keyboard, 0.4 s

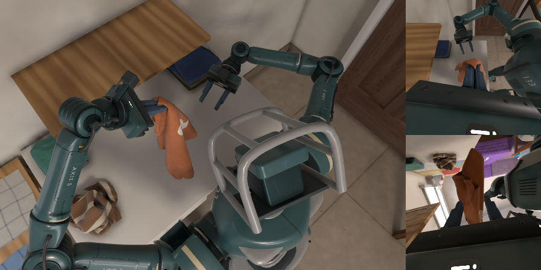R 28 845 527, -50 20 -84, 86 2 -51, 48. L -100 611 368, 57 65 50, 53 17 -83, 2. Base. Camera 1891, 1 90 43, 100 -1 0

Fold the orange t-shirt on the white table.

R> a3 w5 q4 L> d3 f6 s2 e10 j1 x2
